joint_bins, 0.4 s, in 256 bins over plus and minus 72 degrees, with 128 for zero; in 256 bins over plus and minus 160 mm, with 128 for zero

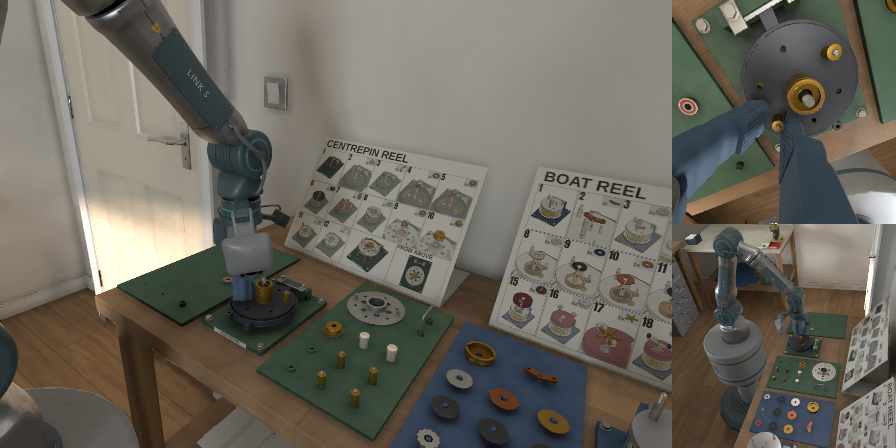R joints 56 11 127 -2 44 -137, 243 -326 52, -4 1 -100, -99 12 4, 18. Torso joints 75. Base. Camera -368 -244 431, 86 -35 -37, -35 -93 7

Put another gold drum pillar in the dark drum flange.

129 127 129 128 128 127 52 128 128 128 128
